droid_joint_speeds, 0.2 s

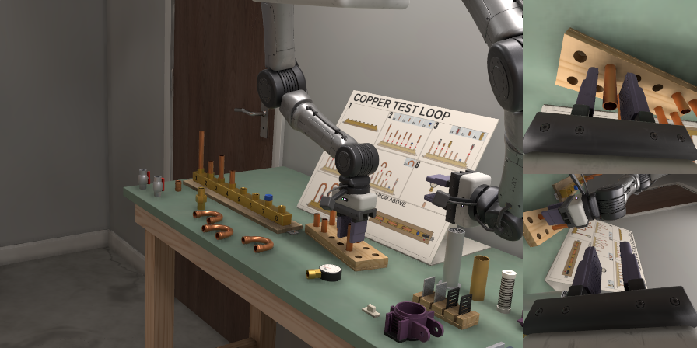R joints -30 53 -33 94 146 -67 -55, 104 -245 233, 0 100 -1, 0 1 100, 27. L joints 13 13 -96 88 12 -73 95, 109 -14 63, 0 0 -100, -4 100 0, 30. Torso joints 723. Base. Camera -902 -1077 586, 56 79 -26, 82 -57 5

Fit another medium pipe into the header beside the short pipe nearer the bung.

[0.00, 0.00, 0.00, 0.00, 0.00, 0.00, 0.00, 0.72, 0.00, 0.00, 0.00, 0.00, 0.00, 0.00, 0.00, 1.00, 0.000, 0.000, 0.000, 0.00]
